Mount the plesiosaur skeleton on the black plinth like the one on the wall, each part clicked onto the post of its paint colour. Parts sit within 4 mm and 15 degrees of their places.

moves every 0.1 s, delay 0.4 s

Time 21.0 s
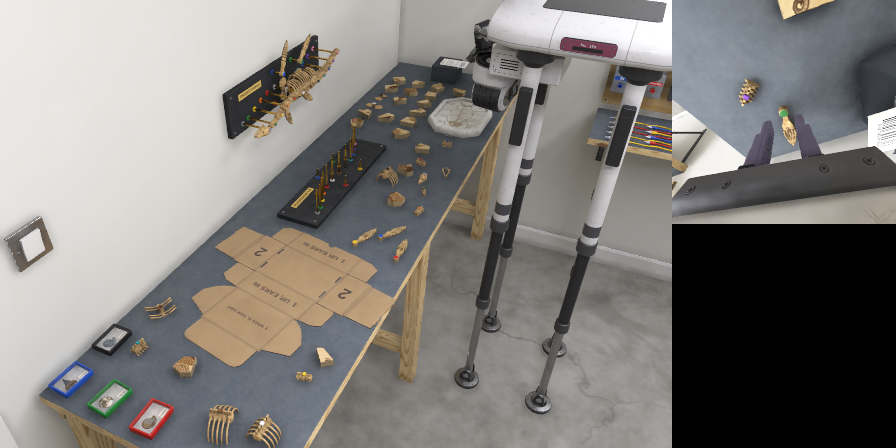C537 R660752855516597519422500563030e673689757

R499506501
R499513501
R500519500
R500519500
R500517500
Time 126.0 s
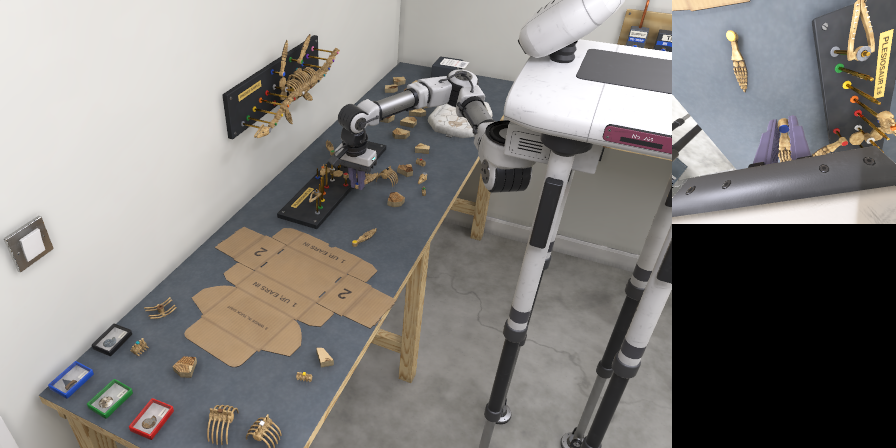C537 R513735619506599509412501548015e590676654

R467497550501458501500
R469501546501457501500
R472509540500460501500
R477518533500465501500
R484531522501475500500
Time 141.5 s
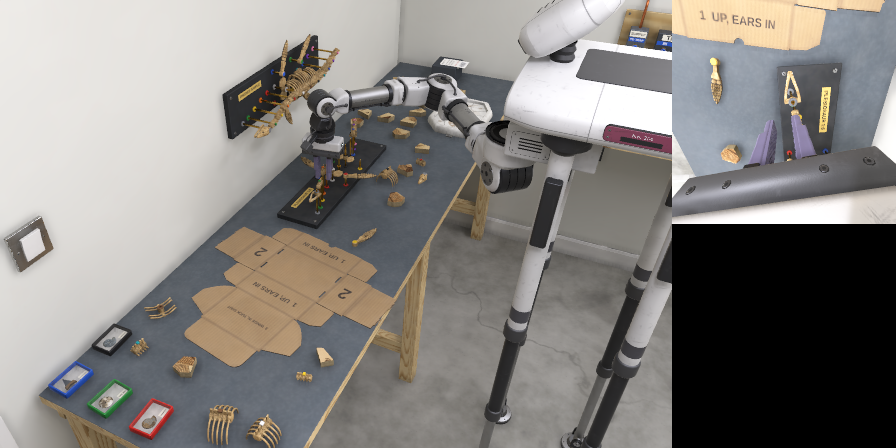C537 R490728617499600499405500532022e574677650

R529534456500516500500
R525530461500514499500
R518521472499510500500
R511513483499506500500
R505505493500503500500
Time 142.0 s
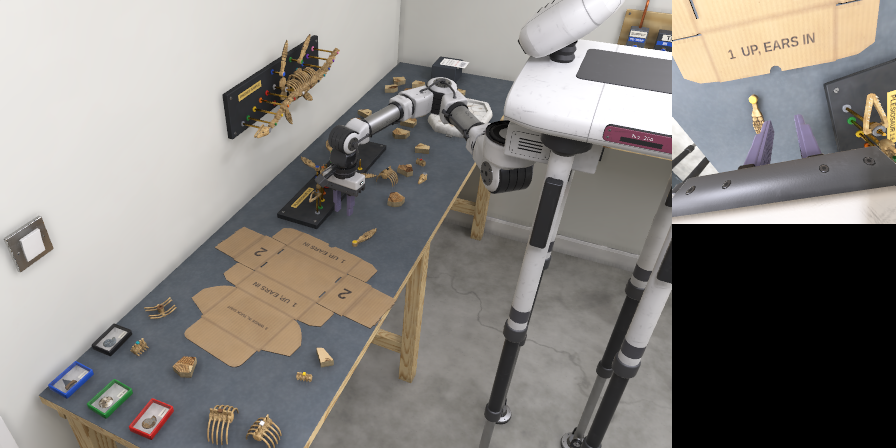C537 R505745593500600499419500558030e575680651

hold
hold
hold
R499507501
R499513501
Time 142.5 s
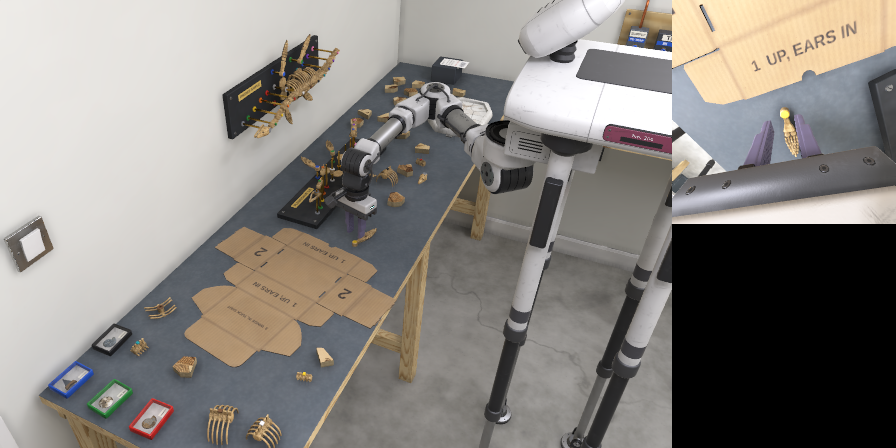C537 R512753582500600500427500568030e571683649

R499518500
R499519500
R499517499
R500514500
R500509500
R500506500
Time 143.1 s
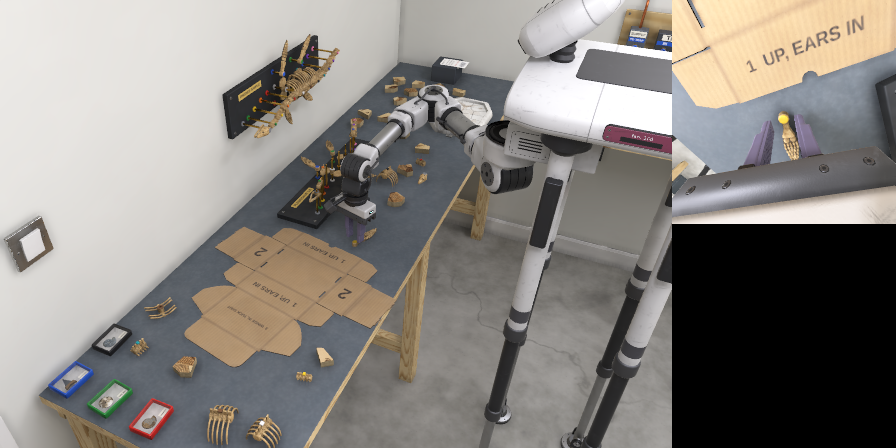C537 R511758583500600500427500568030e571685649

R500502500
hold
R500501500500500500470
hold
hold
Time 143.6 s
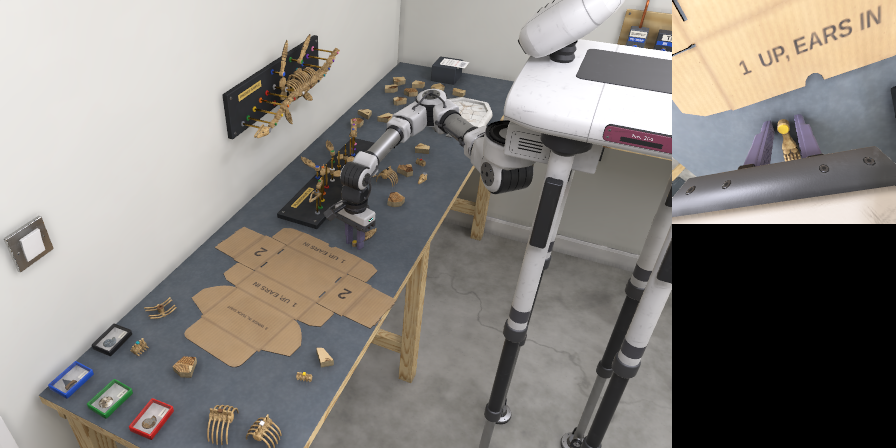C537 R511763583500600500427500568030e570689649

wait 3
R500499500
R500491500
R500482500
R500476500e502491500
R500477500
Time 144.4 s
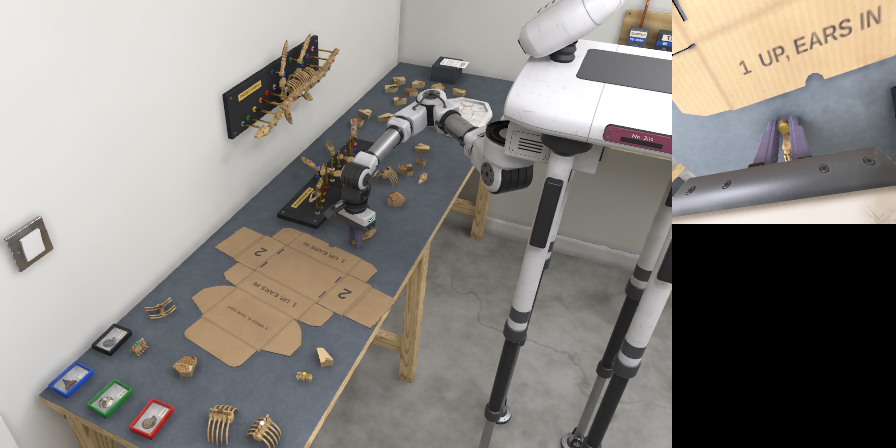C537 R511763583500600500427500568015e570689649

R500485500
hold
hold
hold
R500492500
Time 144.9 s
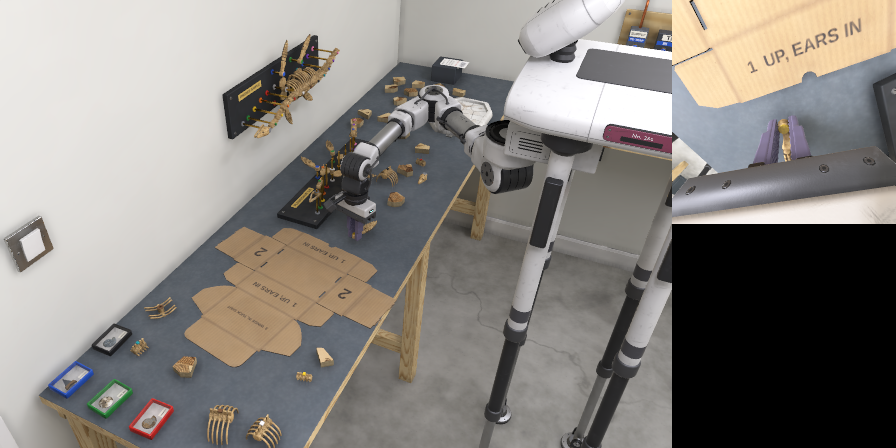C537 R511755583500600500427500568015e571685649

R500483502
R500472508500501500500
R501466517500502500500
R502469534500504500500
R503476550500506499500
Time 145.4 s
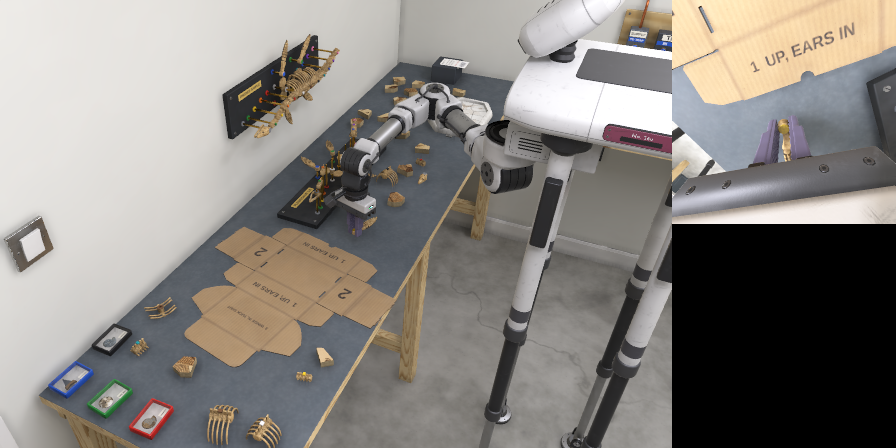C537 R511751583500600500427500568015e571684649

R503484561500507499500
R503489563500507500500
R504492564500507500500e537504507
R504494564501507500500
R504495565501508500500
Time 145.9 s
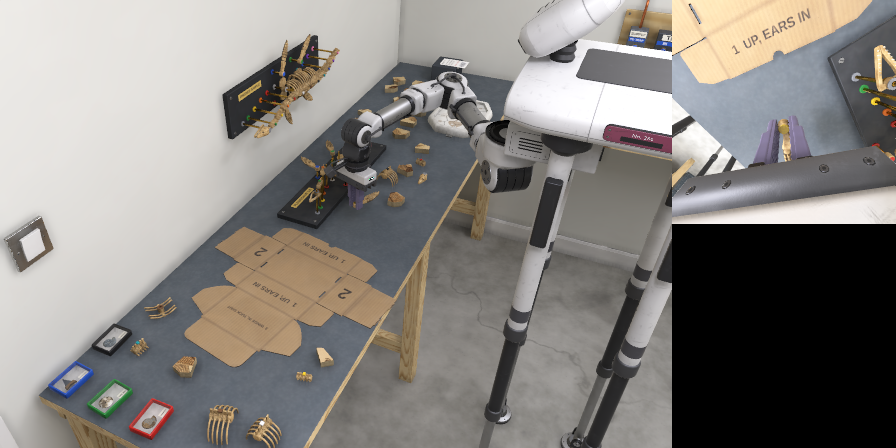C537 R512738595500600499430500572015e582677652

R504496565501508500500
R503497565500507500500
R503498565500507500500
R504500565501508500500
R504502564501508500500
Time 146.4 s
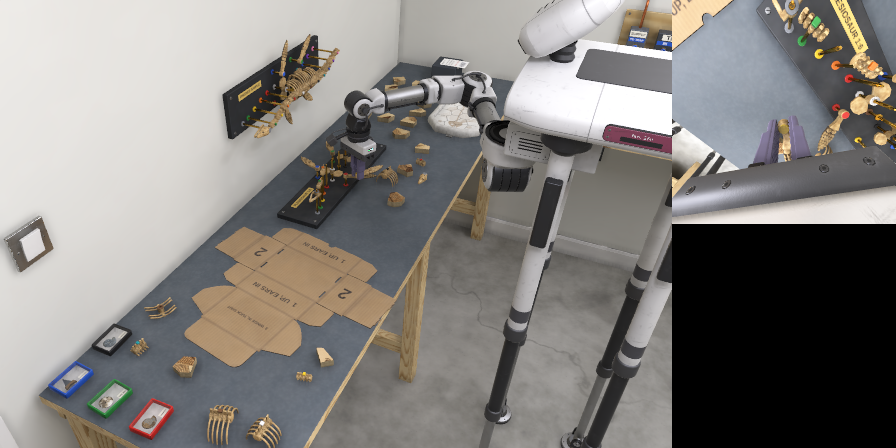C537 R515733632500600499442501581015e601678655

R504506562501507500500
R503512557501506500500
R502523543501505500500
R501531526
R499530511
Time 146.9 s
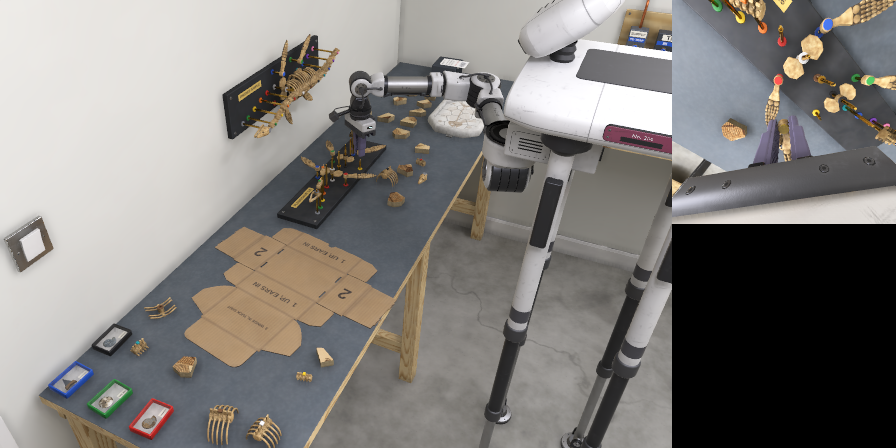C537 R518733665500600499453501588015e607679656

R499523503
R499512500
R500504500
hold
hold
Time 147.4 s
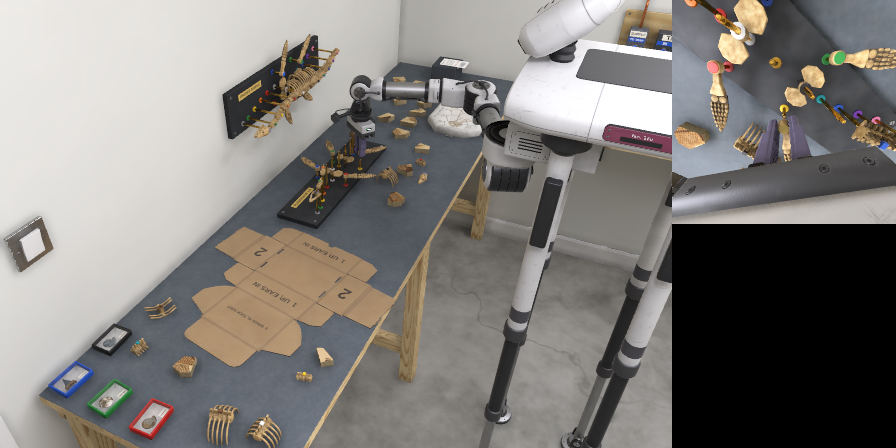C537 R519745681500600499458501591015e606685656

R500503500
R500505500
R500507500
R500507499
R500505499
R500502500
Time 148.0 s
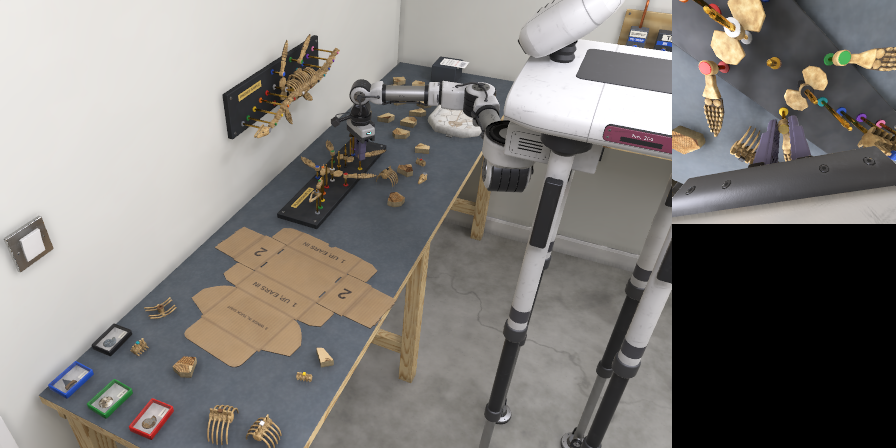C537 R519748681500600500458500591015e606687657

hold
hold
R500505500
R500510500
R500515500
R500520500
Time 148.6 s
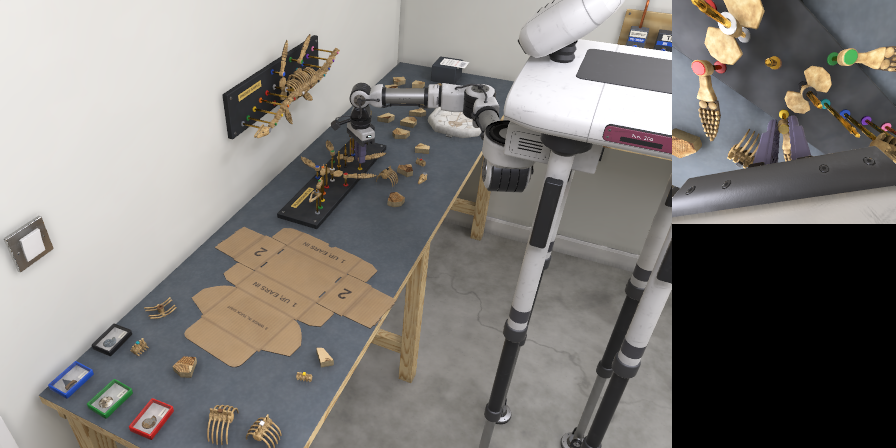C537 R519750681500600500458500591015e606688657

R500521500
R500519500
R500512500
R500505500
R500502500
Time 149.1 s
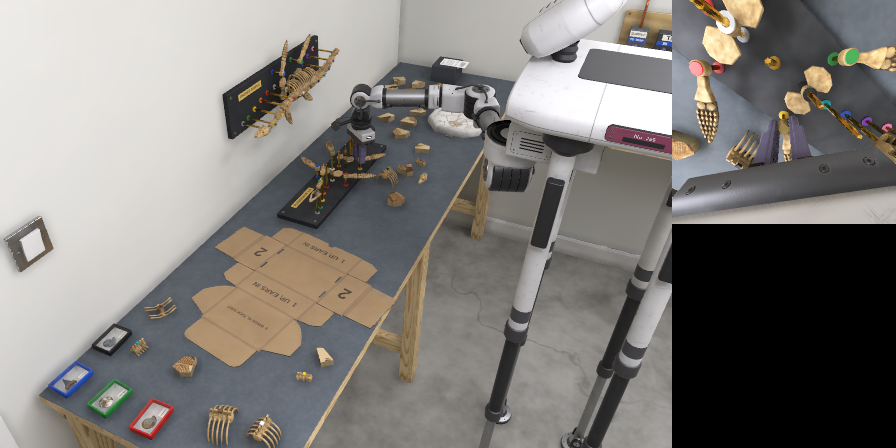C537 R519751681499600500458499591015e606689657

R500499500
hold
hold
hold
hold
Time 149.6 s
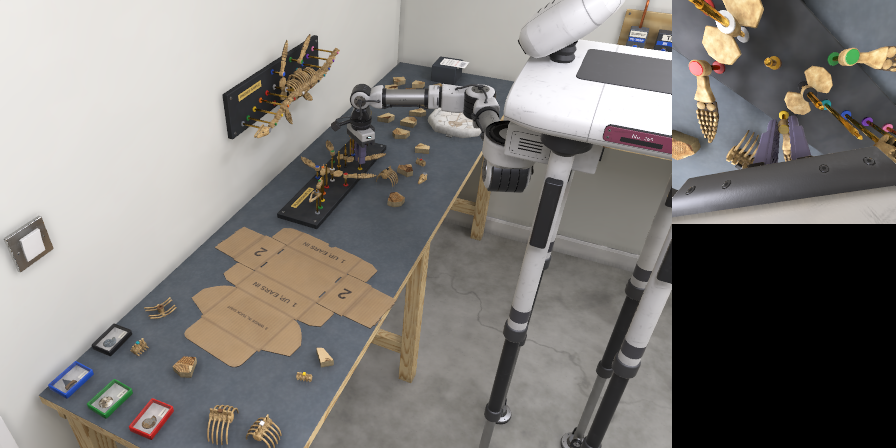C537 R519751681499600500458500591015e606688657

hold
R500499500500500500510
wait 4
R500500500
R500496500
R501490500
R508485499
R518484498500499500500e519494499
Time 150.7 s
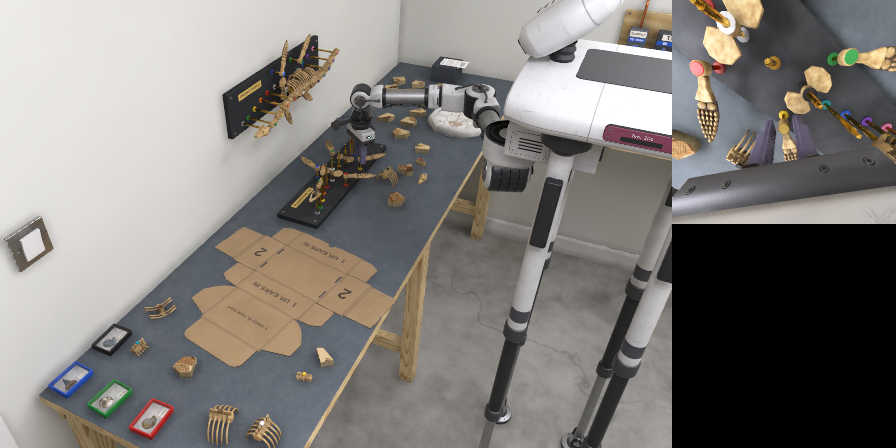C537 R519751681499600500458500591025e606688657

R533489497500497500500e534497498
R548496495500494499500e546501496
R558501495499490500505e555500492
R562505494499486500500e560501487
R563508494499482500500e559503483
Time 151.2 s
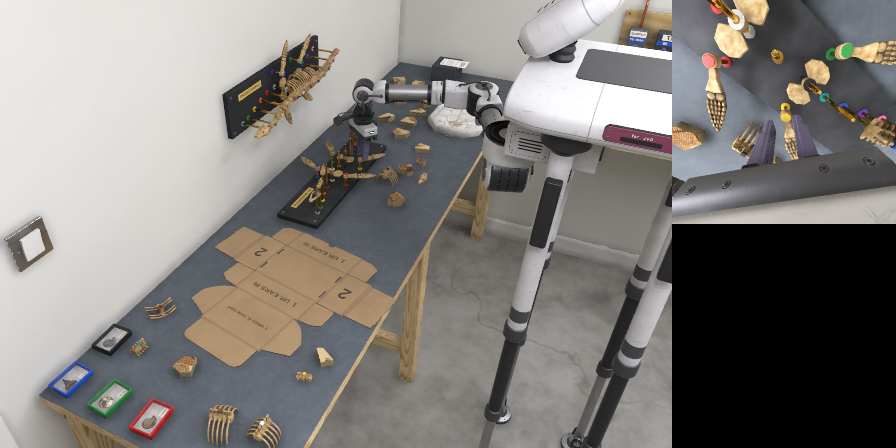C537 R522746680499600500457500590025e610686656

R562508493500479499500e558504479
R558509494500477499500e553505477
R552510494499476500500e545508477
R540511496499480500500
R524512498499488499500
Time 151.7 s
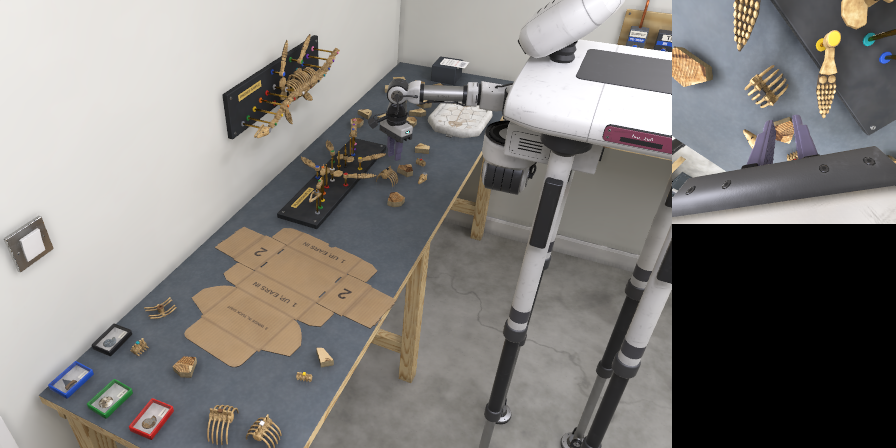C537 R551746677499600500440499580027e637686651

R510510499500494499500
hold
hold
hold
R499506500
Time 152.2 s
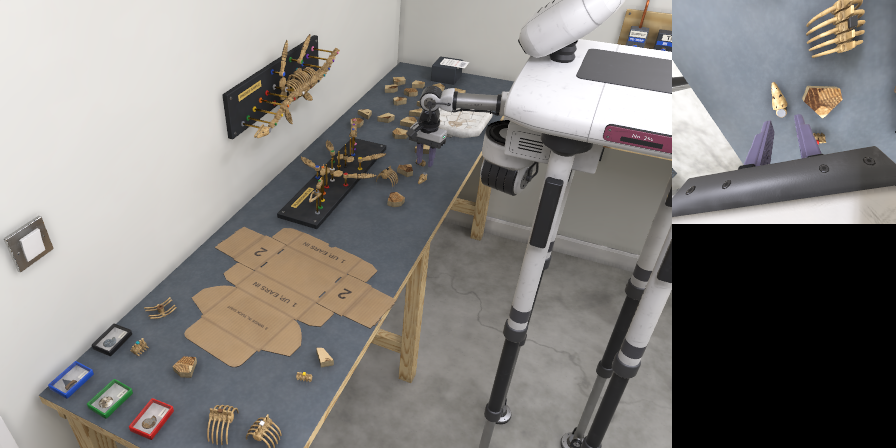C537 R574751674499600500416499555030e657689640

R499513500
R499518500
R500519500
R500517500
R500514500
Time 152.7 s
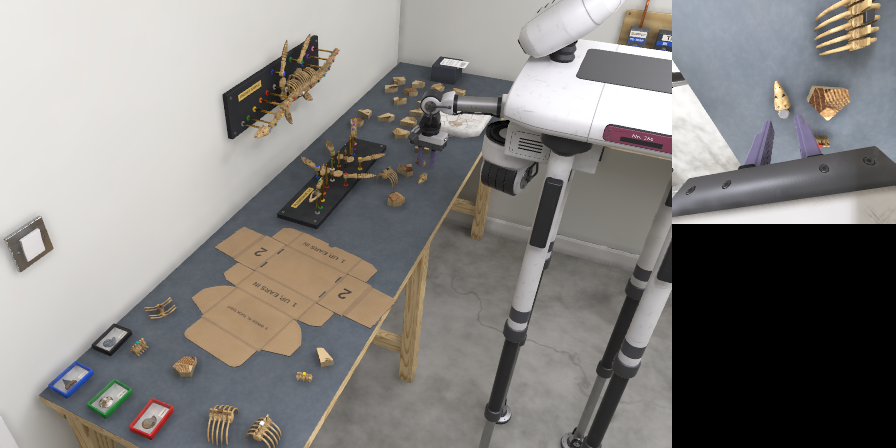C537 R574754674500600500415500553030e658690640

R500510500
R500505500
R500502500
R500501500500500500470
hold
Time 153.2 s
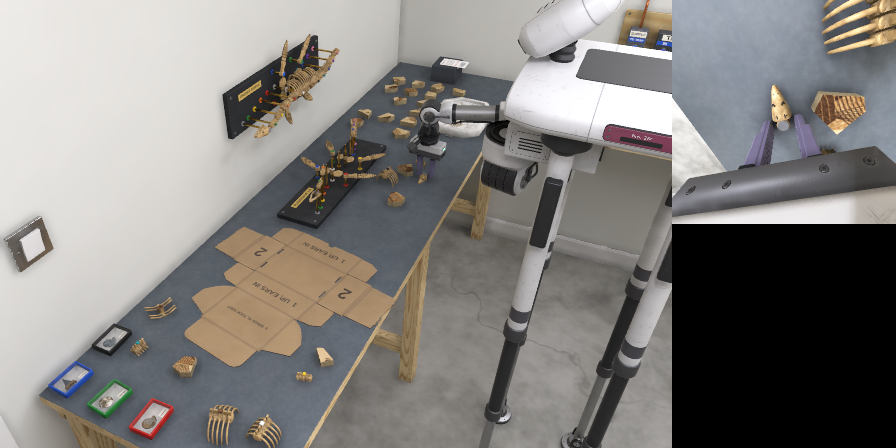C537 R574763674500600500415500553030e657694641

hold
hold
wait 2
R500500500
R500492500
R500482500
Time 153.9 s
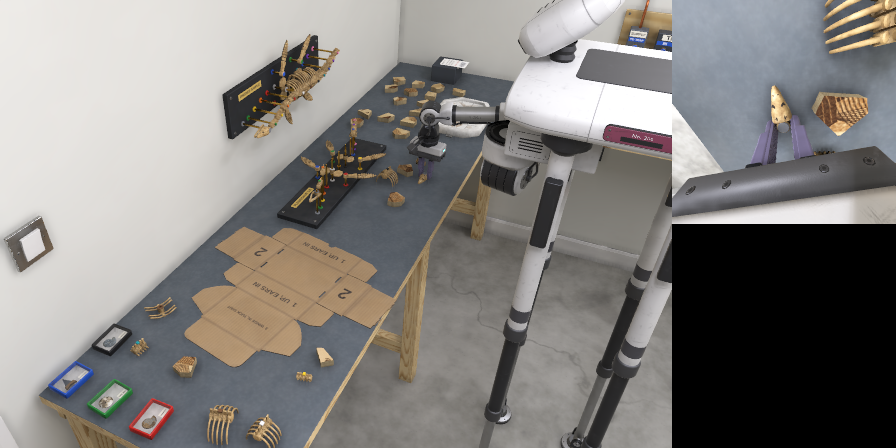C537 R574763674500600500415500553017e657695640

R500475500
R500476500
R500485500
hold
hold
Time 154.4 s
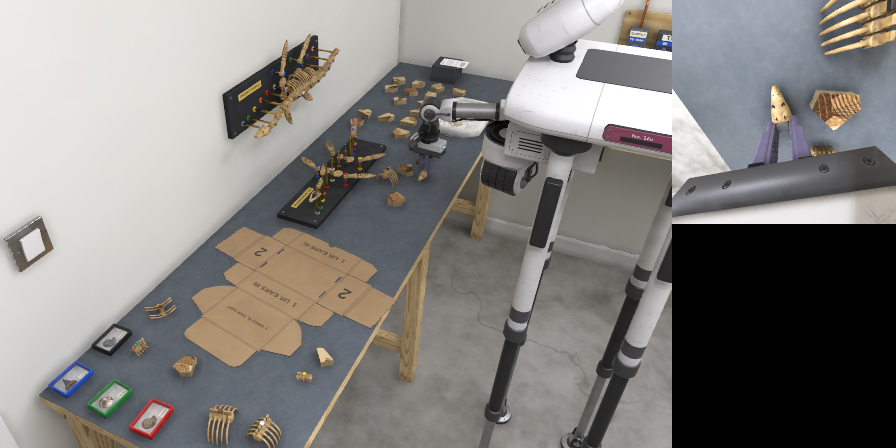C537 R574759674500600500415500553016e657693640

hold
R497494499
R492488496
R480483487500499500500
R467482478500498500500
R456482471500497500500
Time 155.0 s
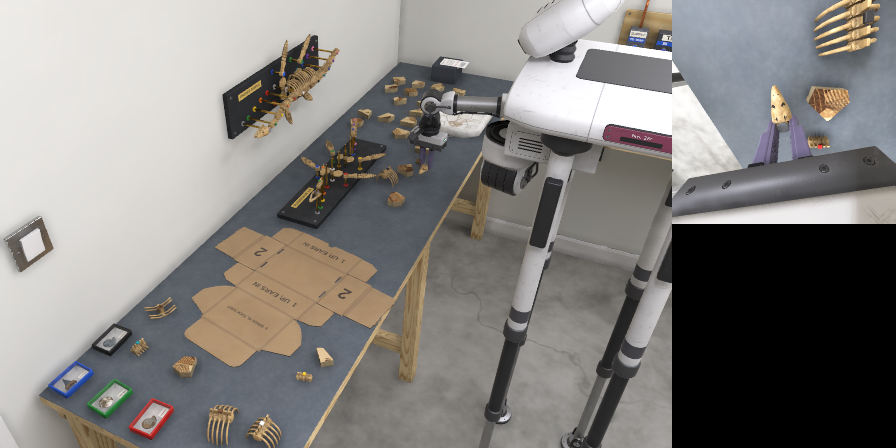C537 R574754674500600500415500553016e658690640

R451483468500497500500
R449484466499497500500e456494519
R448484466
R448485466500498500500
R448484466500497500500
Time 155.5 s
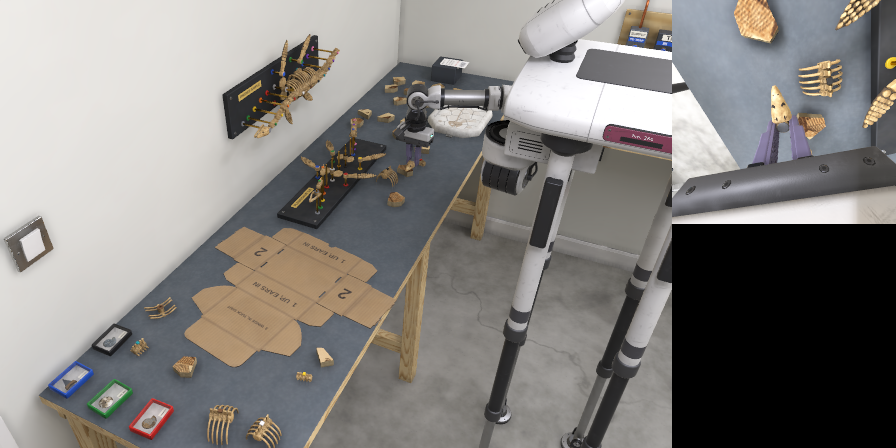C537 R559745665500600500414500551016e649685645

R448485466500497501500
R448485466500497501500
R448486466500497501500
R448486466500497500500
R448487466500497500500
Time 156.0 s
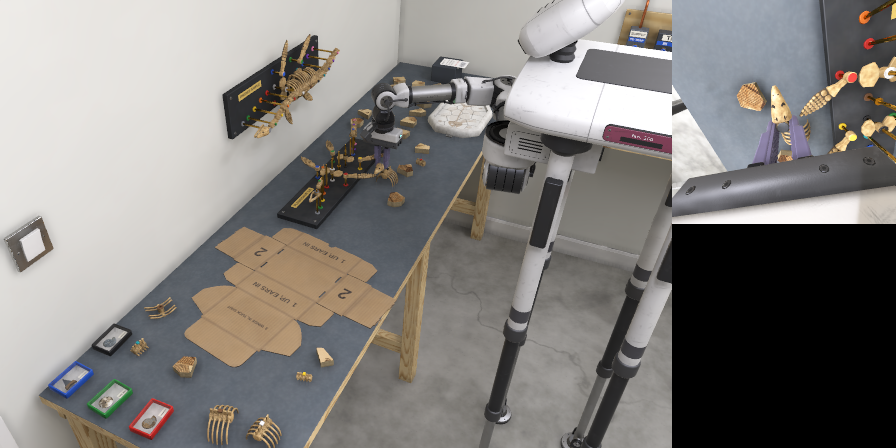C537 R532737648500600499412501547016e624681654

R448488466500497500500
R449491466500497501500
R452495468
R461505475500498501500
R473513482
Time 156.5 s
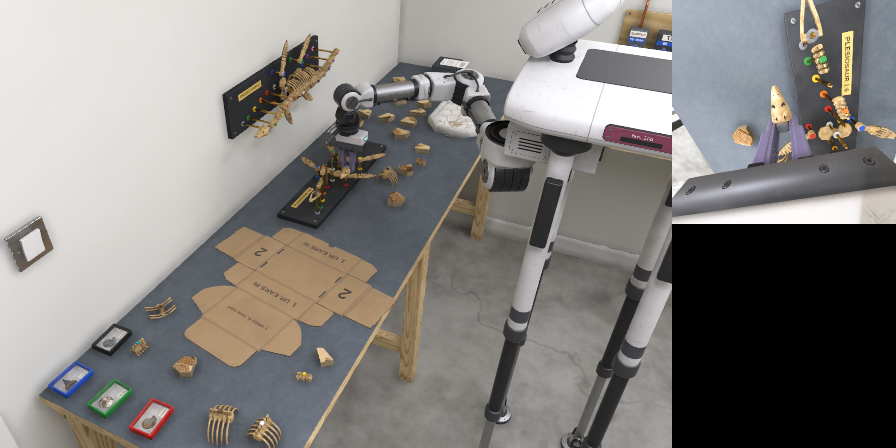C537 R505729631500600499409501542016e595676654

R486519491
R495518497
R499512500
hold
hold
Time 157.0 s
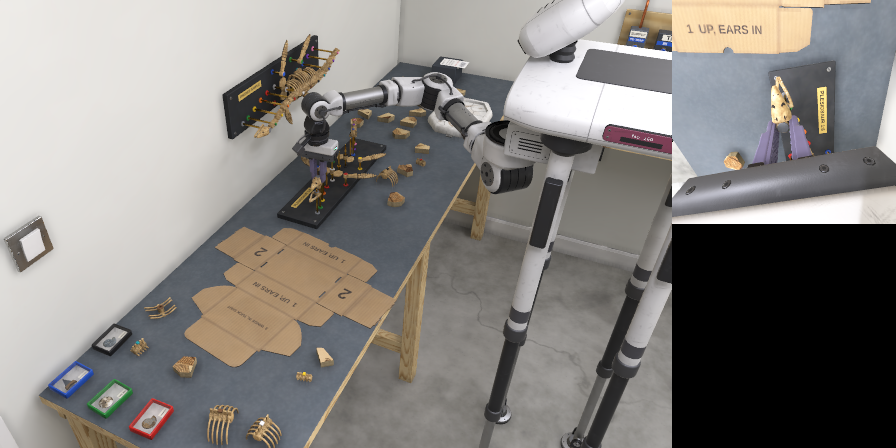C537 R485731618500600499408500539016e571675648

hold
R500501500
R500503500
R500506500
R500507500
R500505500
hold
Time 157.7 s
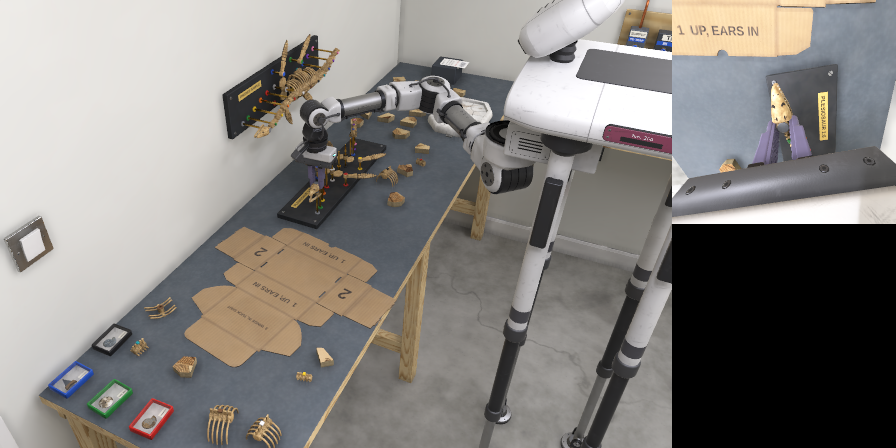C537 R484735618500600499408500539016e569678648

hold
hold
R500505500
R500511500
R500515500
R500519500
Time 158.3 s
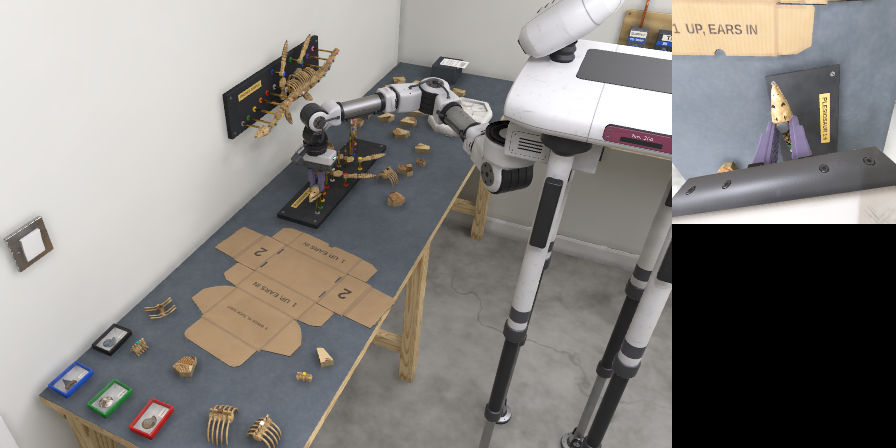C537 R484738618500600499408500539016e569679648

R500520500
R500518500
R500511500
R500504500
R500501500
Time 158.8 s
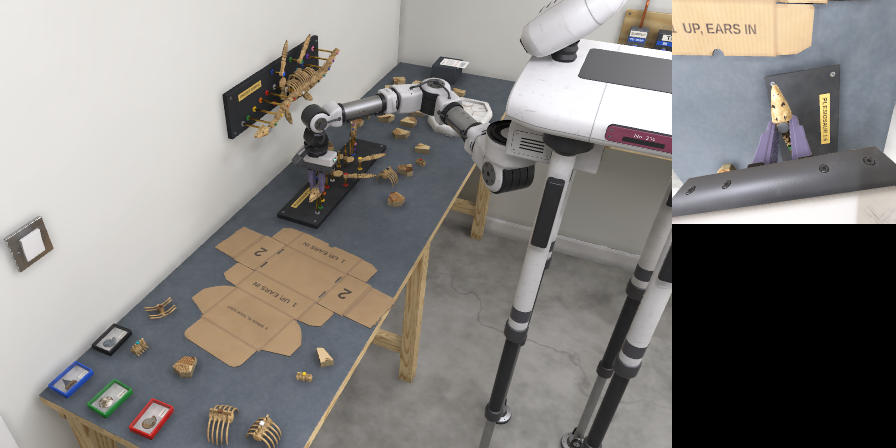C537 R484739618498600499408499539016e569680648

R500498500
hold
hold
hold
hold
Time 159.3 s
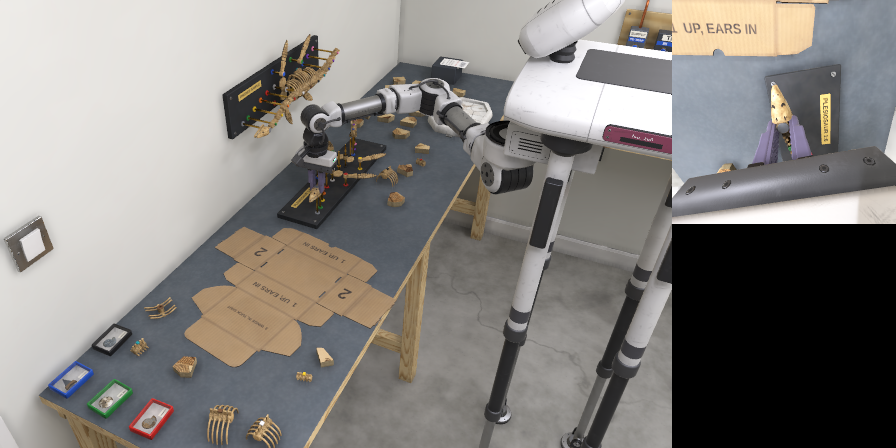C537 R484739618499600499408500539016e570680648

hold
R500500500500500500500
hold
hold
hold
R500500500500500500510
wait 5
R500496500
R500485500
R500475500
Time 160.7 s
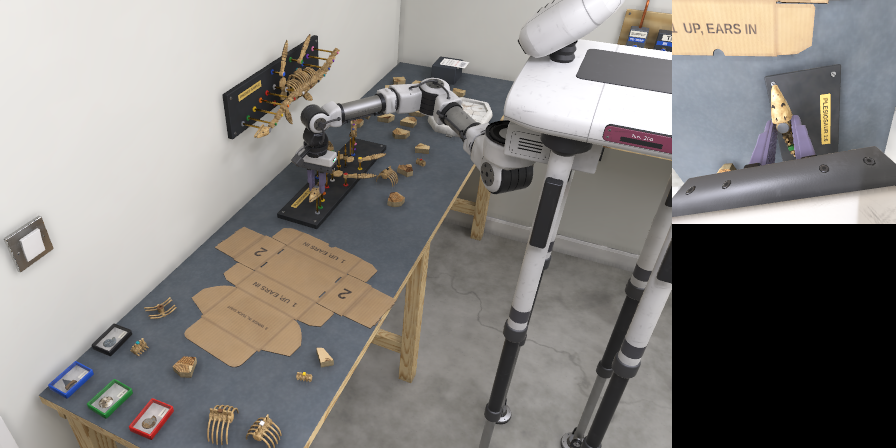C537 R484739618499600499408500539026e570680648

R500471500
R500476500
R500487500
R500496500
R500500500
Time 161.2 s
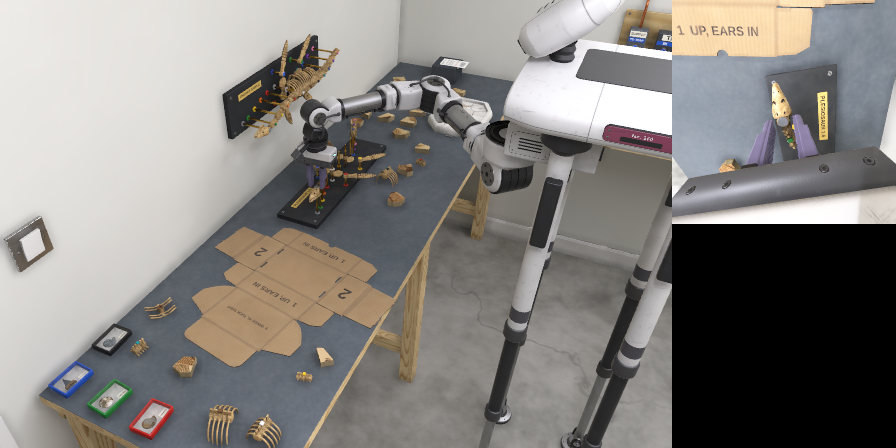C537 R484733618499600499408500539026e570677648

hold
B501501500
B503504500
B506510500
B510517500
B514523500
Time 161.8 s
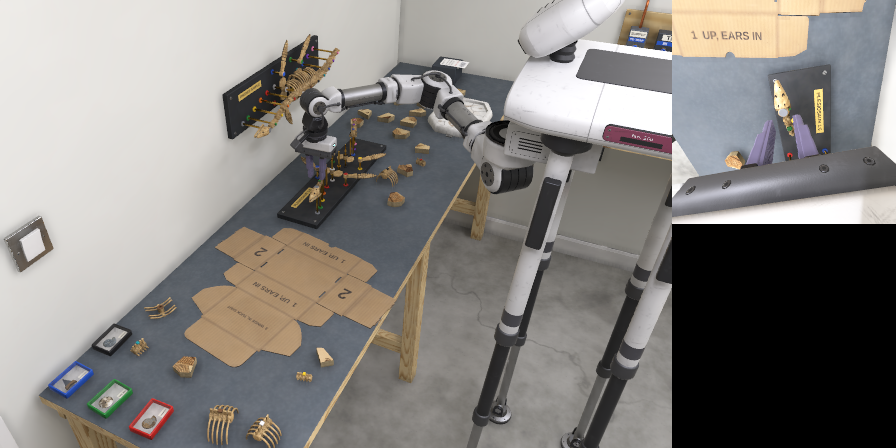C537 R484727618499600499408500539026e570674647

B518529500
B521533499
B524537499
B525540499
B526543500
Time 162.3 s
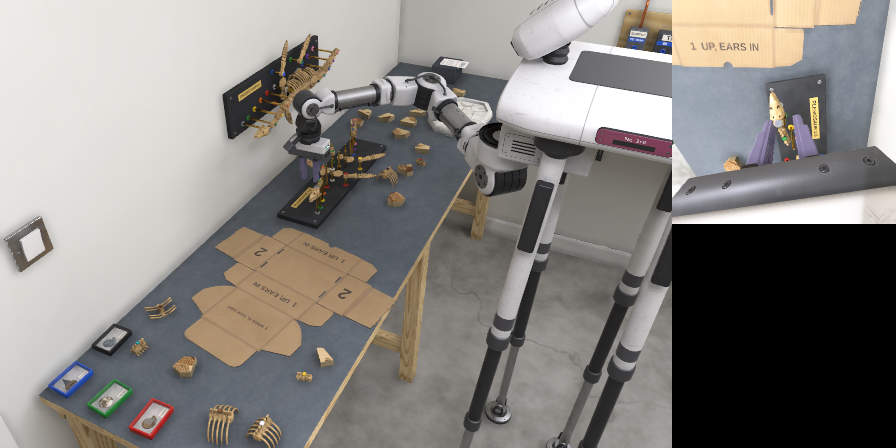C537 R478727614499600499408500539026e564674644

B527544500
B528544500
B528543499
B526542499
B525540499
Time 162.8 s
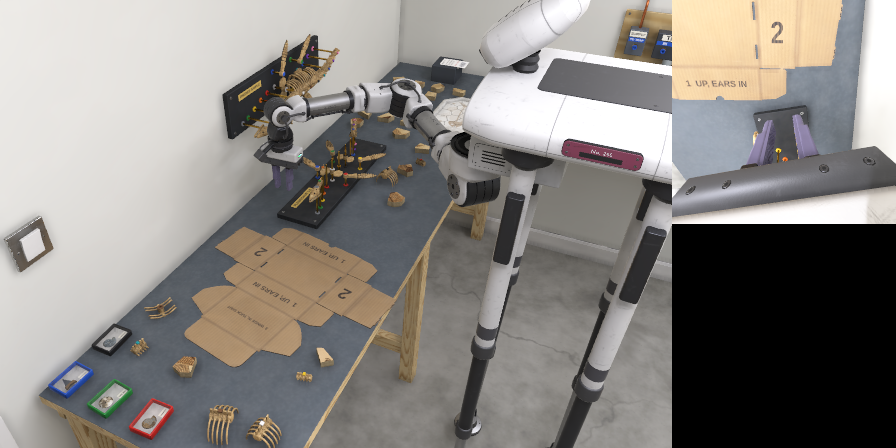C537 R459727603499600499408500539026e544674632

B522537500
B520532500
B517527500
B514521499
B510516500
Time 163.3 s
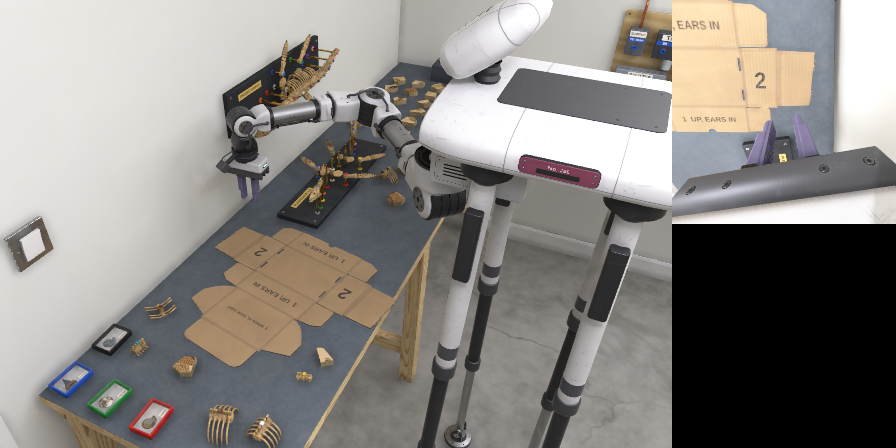C537 R439727591499600499408500540026e522674619

B506510500
hold
hold
hold
hold
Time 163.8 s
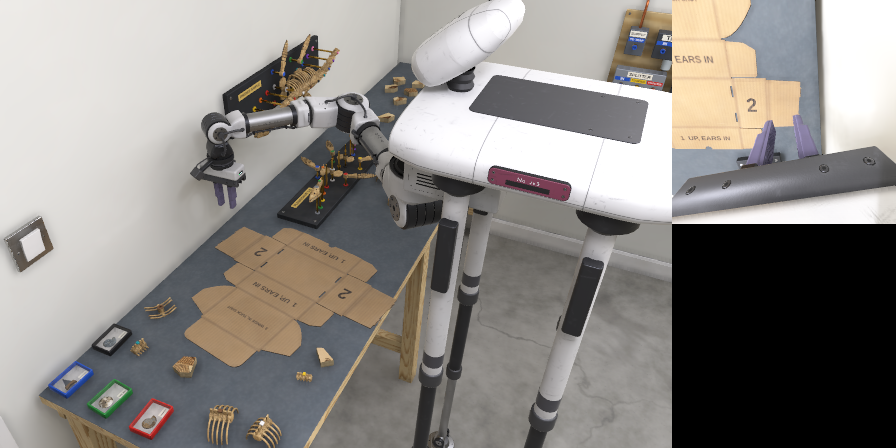C537 R423727582499600499408500540026e509674612

hold
hold
hold
R496503492500502500500
R491507483499504500500
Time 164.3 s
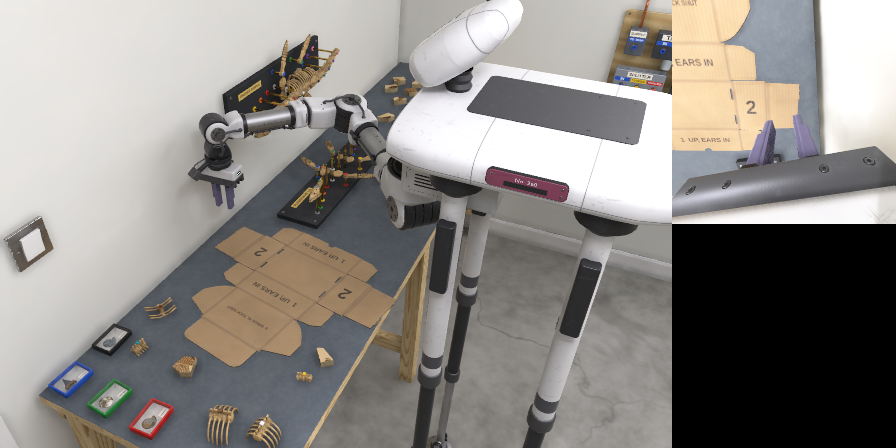C537 R423727582499600499408500540026e508674611

R483513467498508501500
R476517454498512501500
R471521445498514501500
R470522442497515502504
R469522442497515502500
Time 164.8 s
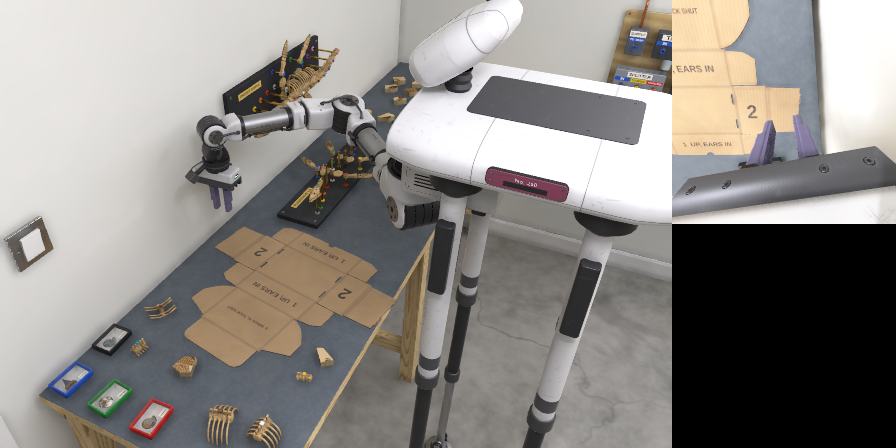C537 R421728579499600499409500542026e506674610

R469522442497515502500
R469523442498515503500
R470523442498515503500
R470521444498514503500
R472520448498513502500
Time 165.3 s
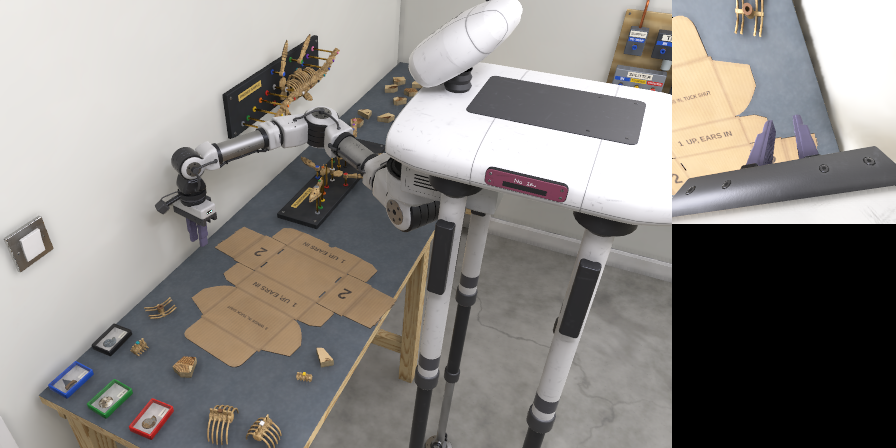C537 R406738552497600495422501563026e487679599

R479515461498510502500
R486510475499507502500
R493503489
hold
hold
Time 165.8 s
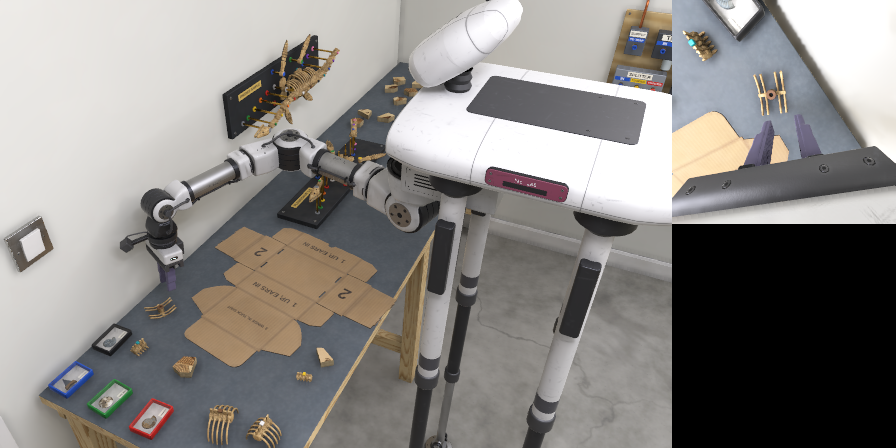C537 R390750524492599493440501580030e468685580

hold
R500500500
R500501500
R500505501
R500510502
R500514502
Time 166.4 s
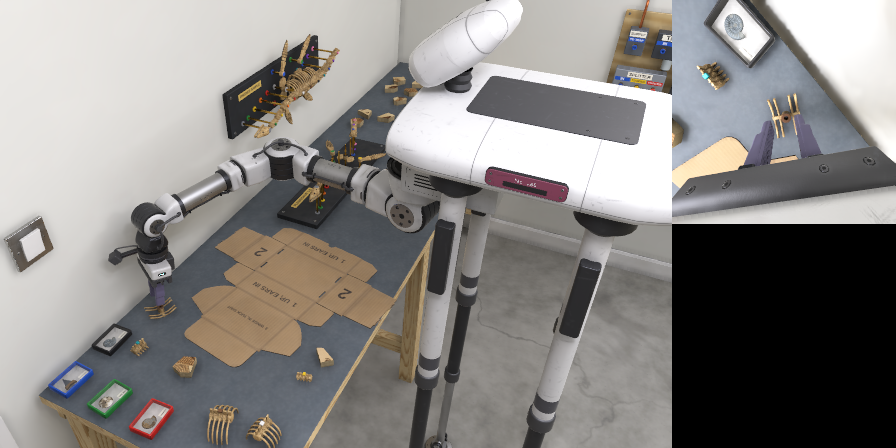C537 R386752517490599493446501584030e465687574

R500516501
R500515501
R500512500
R500507500
R500504500
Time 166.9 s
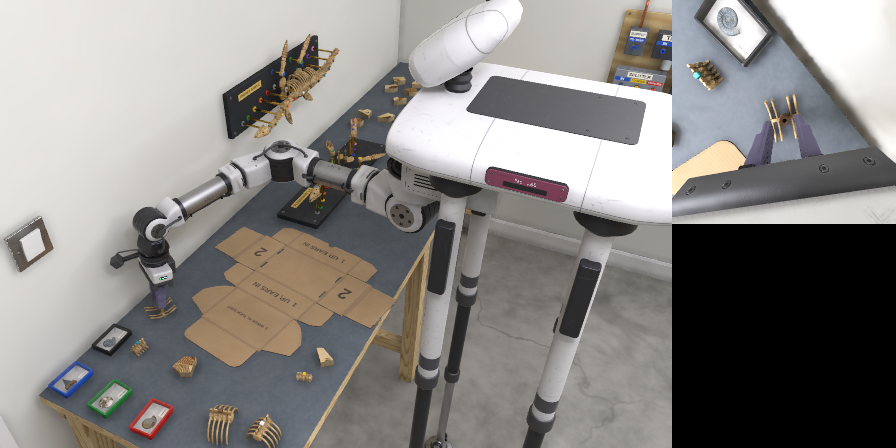C537 R386756518490599493445501584030e465688575

hold
R500501500
R500500500500501500470
hold
R500500500500500500500
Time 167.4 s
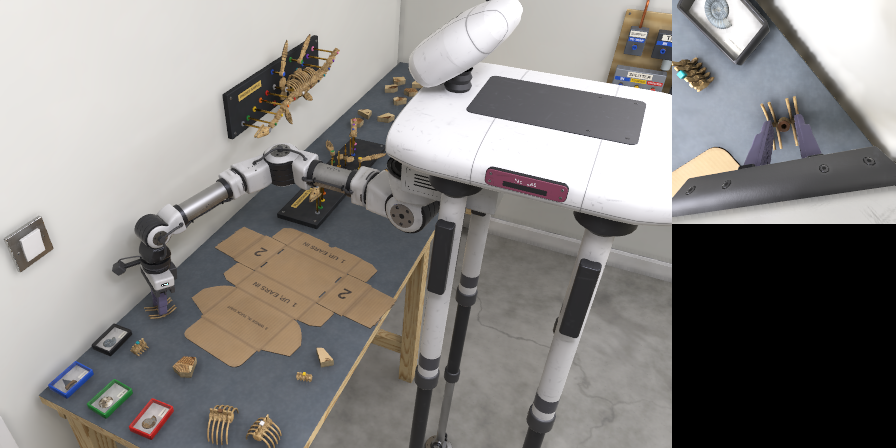C537 R386761518490599493445501584030e465691574

hold
hold
hold
R500498500
R500490500
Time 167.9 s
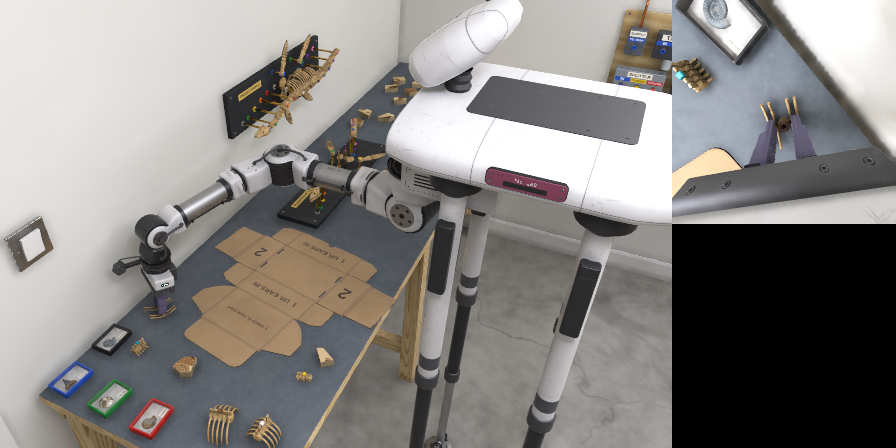C537 R386761518490599493446501584016e465691574

R500481500
R500476500
R500477500
R500486500
R500494500
hold
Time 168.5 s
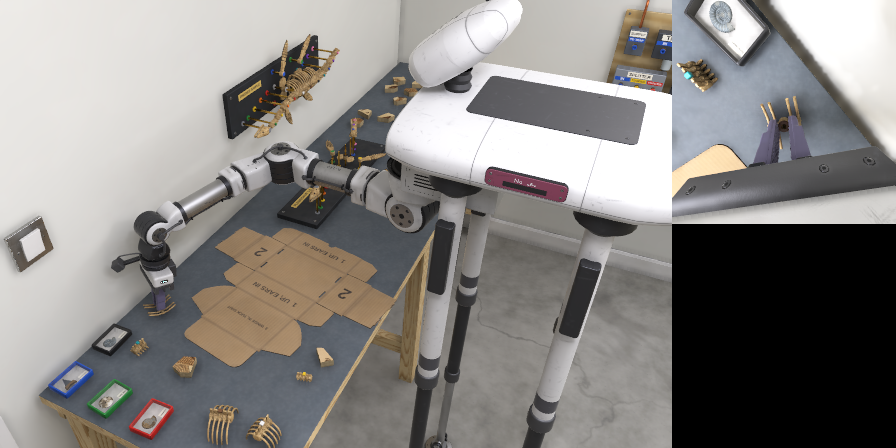C537 R386757518490599493446501584015e465689575

R500500500
R501499501
R503495503500501500500
R508489508500502500500
R521486520500504500500
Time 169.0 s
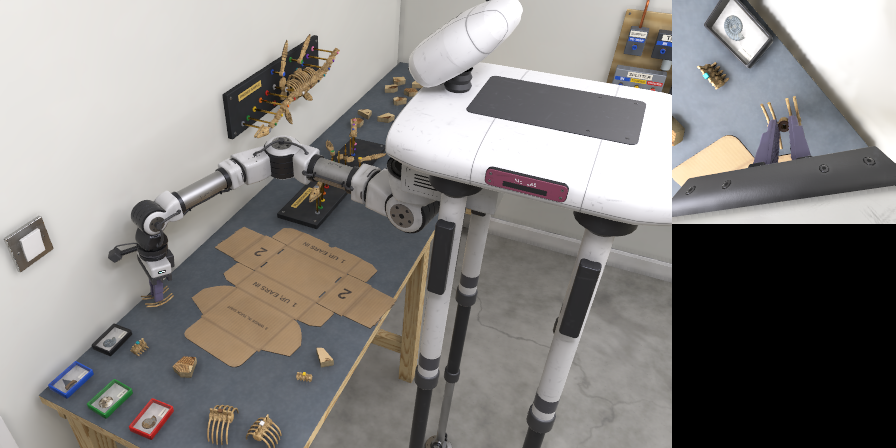C537 R386751518490599493446501584015e465686575

R535485531500507500500
R543485541500509500500
R547486545499510499500
R547487548499510499500
R547488549500510499500e552492542
